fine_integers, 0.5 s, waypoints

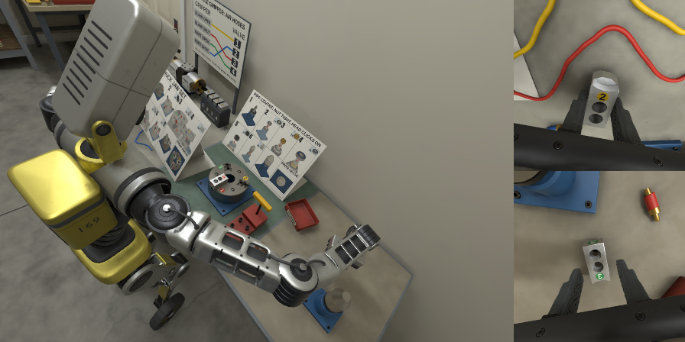R 400 -614 66, 0 0 -100, -19 98 0, 46. L 547 499 33, 15 -8 -98, 48 88 0, 31. Base. Camera -83 -444 820, 60 27 -75, 62 -76 21
40003,-61402,6558,3070,-31219,-5,4650,54695,49911,3287,7399,28762,-616,3086,0,0,0

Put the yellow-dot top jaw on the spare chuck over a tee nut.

39962,-61438,6587,3071,-31226,-9,4649,54067,49588,14749,7375,28750,-624,0,-5,4,6
